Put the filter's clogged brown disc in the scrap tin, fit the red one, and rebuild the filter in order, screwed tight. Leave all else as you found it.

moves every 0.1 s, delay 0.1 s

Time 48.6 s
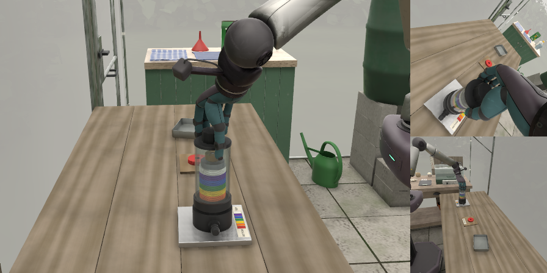C520 R506578452500600500435501576063t517506624i521584625m503584626r487579622l472580609e592479464

R504499500500429500500t497513499m501495499
R504499501500433500500
R505499501500443501500
R504499502499454501500
R504499502499461500500t497511500i499491500r500497499
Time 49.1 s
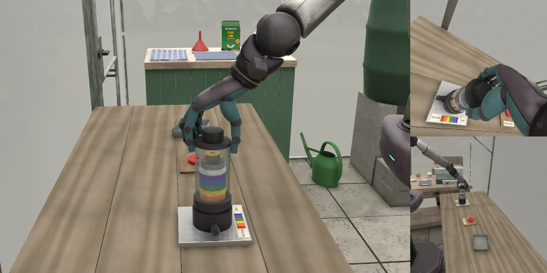C520 R507578451500600500400500499063t516507624i522585626m504586625r487579622l472580609e601473479

R503500503499464500500
R503500503500464500500
R503500503500464500500e483509553
R502500503500464499500e481514554
R502500503499463499500
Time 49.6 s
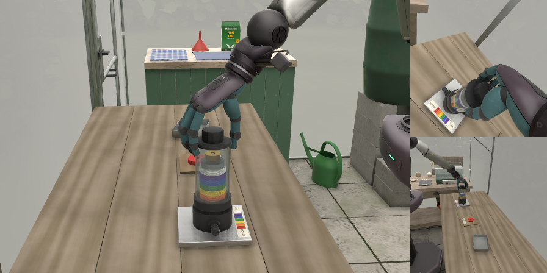C520 R507578451500600501414500448063t516507625i521585626m504586625r487579621l472580609e595475499

R503500503499453499500
R503499504499441499500
R502499505499432499500
R501499505499428499500
R501499505499428500500
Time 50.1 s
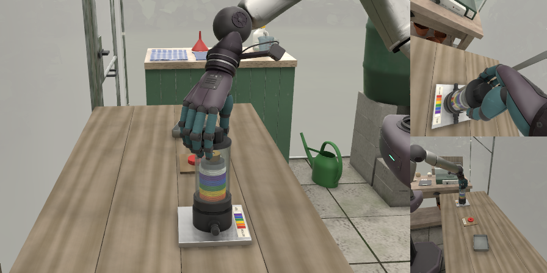C520 R508578452500600501477501403063t515507625i521584626m504585625r487579621l472580609e578496528

R501499505499427500500
R500499504500427499500
R500499504500427499500
R499499503501427499500
R499499503500430499500
